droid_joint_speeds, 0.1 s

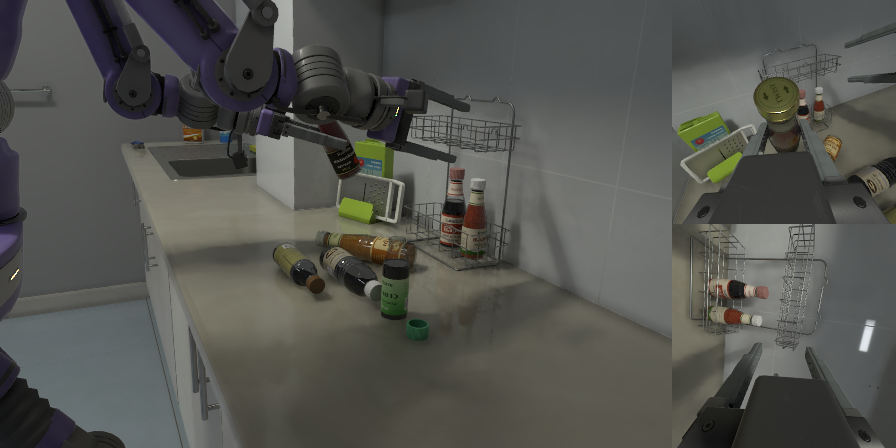R joints -16 27 128 45 11 -139, 646 54 225, 88 40 -27, 25 11 96, 63. L joints 9 14 151 55 13 -60, 503 226 193, 96 -2 -27, -4 -100 -7, 45. Torso joints 272. Camera 364 -688 303, 14 95 -27, 99 -15 1

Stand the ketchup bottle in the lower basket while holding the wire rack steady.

[0.00, 0.00, 0.00, 0.01, 0.00, -0.01, 0.21, 0.11, 0.41, 0.26, 1.57, 0.31, -1.58, 0.57, 0.000]
